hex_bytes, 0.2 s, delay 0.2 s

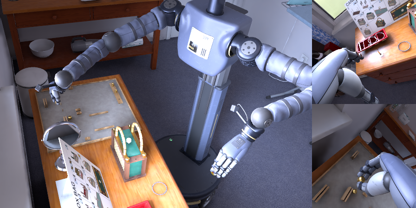R -374 1048 1150, 0 100 0, -54 0 84, 8, tips 15 34 125, 24 57 125, 6 58 125, -10 42 56, -22 42 51. L 345 946 755, 0 100 0, 80 0 60, 96, tips 15 12 123, 21 -106 124, 4 -106 125, -13 -107 122, -28 -104 102. Base. Camera 1202, 6 67 74, 100 -9 0

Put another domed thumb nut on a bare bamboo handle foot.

8047FD718800800800FFF800800800800800800800800800800800800800800800802800723800800800000800800800800800800800800800800800800800800800800800800
